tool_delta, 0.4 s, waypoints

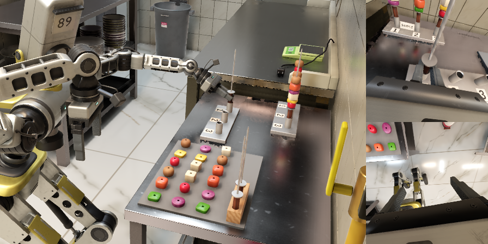R -203 536 902, 0 100 0, -14 0 -99, 110. L 232 727 1647, 83 47 -32, -36 0 -93, 17. Base. Camera 812, 2 46 89, 100 -5 0

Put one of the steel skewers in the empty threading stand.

R500500500 L494501503500500500521 B500500500
